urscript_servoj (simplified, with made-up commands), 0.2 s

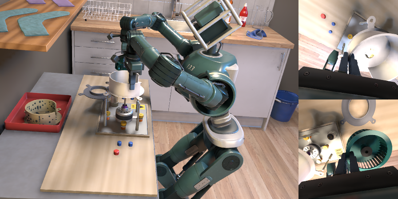R joints 121 46 -99 108 -65 96 -118, 403 -183 224, -1 0 -100, 0 -100 0, 9. L joints 125 34 -99 110 -59 92 -91, 369 105 237, -1 0 -100, 26 -96 -1, 5. Torso joints 303. Base. Camera 389 1326 800, -7 -89 -45, -99 3 9
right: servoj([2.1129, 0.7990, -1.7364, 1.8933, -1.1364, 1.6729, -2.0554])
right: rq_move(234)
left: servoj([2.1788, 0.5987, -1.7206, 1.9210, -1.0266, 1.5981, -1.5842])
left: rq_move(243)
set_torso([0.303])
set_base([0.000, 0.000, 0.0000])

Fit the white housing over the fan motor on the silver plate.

right: servoj([2.1134, 0.7981, -1.7365, 1.8933, -1.1363, 1.6739, -2.0547])
right: rq_move(255)
left: servoj([2.1543, 0.6111, -1.7271, 1.9503, -1.0517, 1.5699, -1.5814])
left: rq_move(255)
set_base([0.000, 0.000, -0.0002])
